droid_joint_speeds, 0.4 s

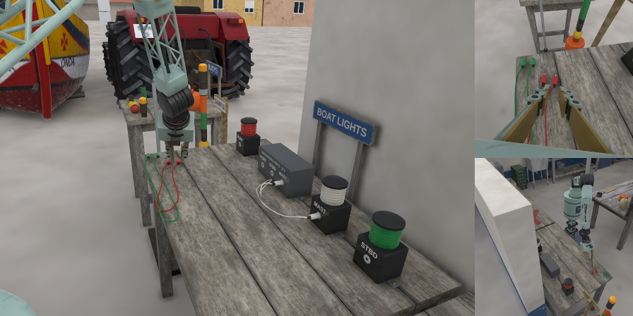R joints 32 61 94 -54 -15 -138, 920 -478 62, 57 -11 -82, -29 -95 -7, 26. Torso joints 246. Camera -251 -225 599, 83 -36 -42, -39 -92 3

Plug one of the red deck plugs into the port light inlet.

[-0.04, 0.12, -0.25, -0.33, 0.10, 0.41, 0.85, 0.000]
